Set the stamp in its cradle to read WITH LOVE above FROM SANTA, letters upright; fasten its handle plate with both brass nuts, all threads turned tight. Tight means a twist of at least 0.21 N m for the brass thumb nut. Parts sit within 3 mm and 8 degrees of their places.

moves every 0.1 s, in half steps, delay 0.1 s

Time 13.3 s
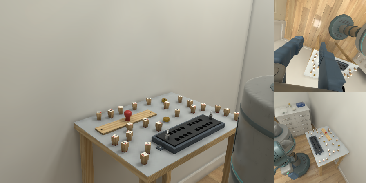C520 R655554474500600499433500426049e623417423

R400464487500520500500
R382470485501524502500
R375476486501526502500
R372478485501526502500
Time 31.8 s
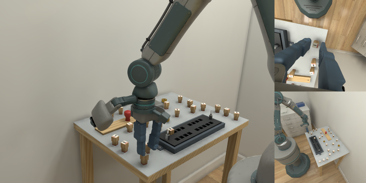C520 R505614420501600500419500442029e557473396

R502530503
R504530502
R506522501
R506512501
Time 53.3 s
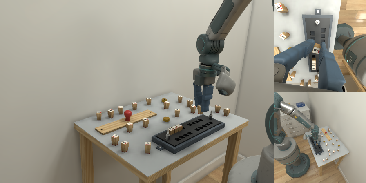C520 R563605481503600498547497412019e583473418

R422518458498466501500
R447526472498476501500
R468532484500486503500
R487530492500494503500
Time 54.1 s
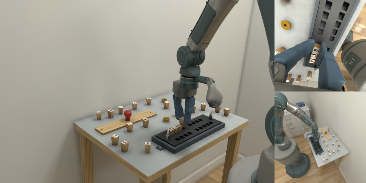C520 R548614473502600498567497425019e574475420

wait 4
R502502499
R502506499
R502506499
R502504499
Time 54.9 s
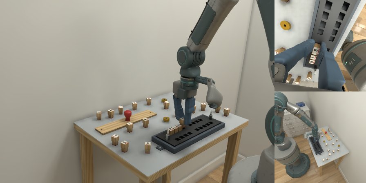C520 R548614473502600498567497425019e573476421

R500506497
R500508497
R500510497
R500508497
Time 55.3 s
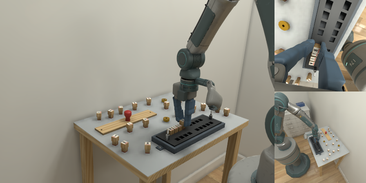C520 R548616473502600498567497425019e573477422

R500504497
hold
hold
R502502499
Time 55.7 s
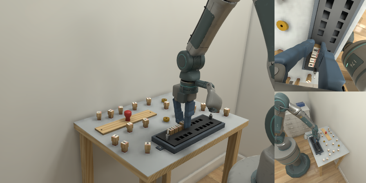C520 R548618473502600498566497425019e572477423

R502508499
hold
R499502498500500500510
R500498497500500500505
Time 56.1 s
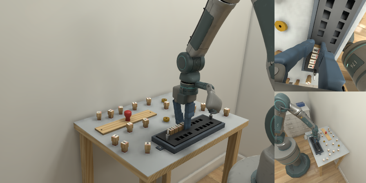C520 R548619473502600498567497425019e572478424

R500498497
hold
hold
hold
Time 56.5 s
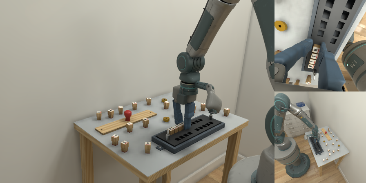C520 R548619473502600498567497425024e572478424

hold
R500496497
R502492496
R502480496
R498466497502500499505
R483454498
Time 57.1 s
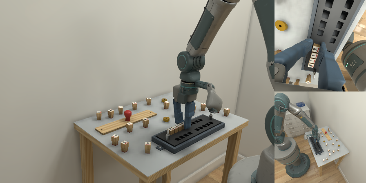C520 R548618473502600497567497425024e572477423

R463452497
R427460502501500502500
R394472501
R374484501
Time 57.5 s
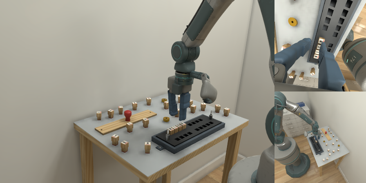C520 R540609473502600499566497425029e571475418

R368492500501500502500
R373500500
R383508500501502504500
R403516500
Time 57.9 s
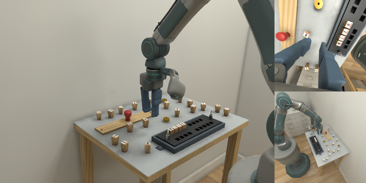C520 R514607474503600499566498425029e559480420

R428522501501500504500
R460524500
R486522501
R500512500
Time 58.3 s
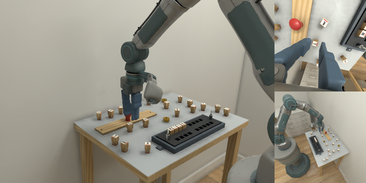C520 R498612474501600500566499425029e549486423

R504504499
hold
R502500499
hold
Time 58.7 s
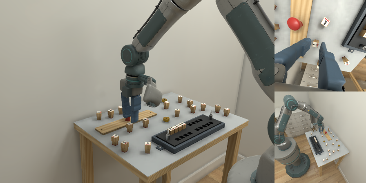C520 R498613474501600500566499425029e549487424

hold
hold
R500508500
R500520500
R500530500
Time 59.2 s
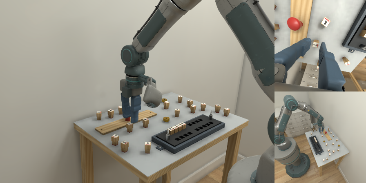C520 R497614474500600500566500425029e549487424

R500532500
R498524501
R500514503
hold
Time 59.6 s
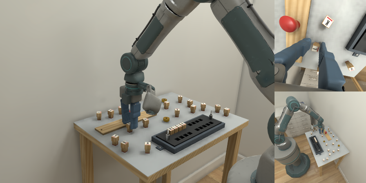C520 R497621474501600500566499425029e546490427

R500500500
R500498500502500499471
hold
hold
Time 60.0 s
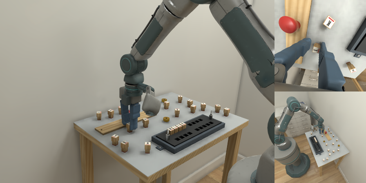C520 R497622475501600500566499425029e545491427

hold
hold
hold
hold
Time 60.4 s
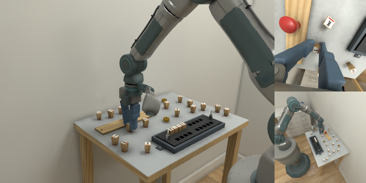C520 R497622475501600500566499425019e545491427

hold
R500484497
R500468497
R503450498
R510442500
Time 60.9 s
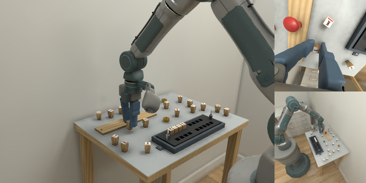C520 R497618475501600500566500425019e546490426

R534446502
R564456505
R598468507497500500500
R616476509
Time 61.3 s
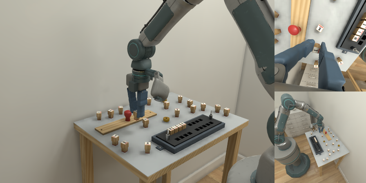C520 R506608476501600500566500425019e554483422

R624486510
R626490512
R626496512499498496500
R623502508
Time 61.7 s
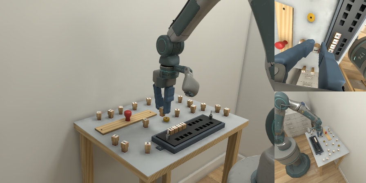C520 R531605478500600499566499425019e567477420

R610508508
R595512507
R566522506499500496500
R540530503
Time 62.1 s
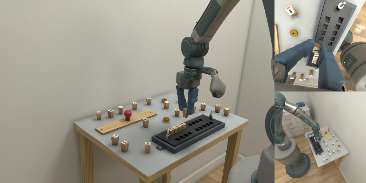C520 R553607480501600498567498425019e577475420

R517530500
R506520498
R500510497
hold
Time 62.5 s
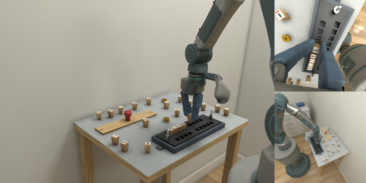C520 R557613480503600498567496425019e577476424

hold
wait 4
R502502499
R502506499
R502506499
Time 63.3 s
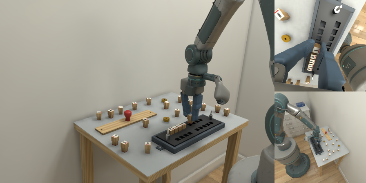C520 R556614480503600498567496425019e577477424

R500504497
R500504497
R500506497
R499510498
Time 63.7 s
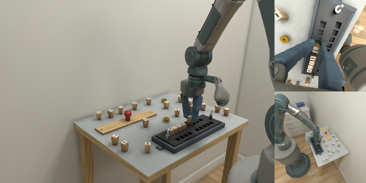C520 R557615480503600498567496425019e577477426

R499510498
R500506497
hold
hold
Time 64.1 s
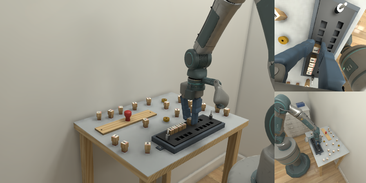C520 R556618481503600498567496426019e576478427

hold
R500502497
R500506497
R500506497
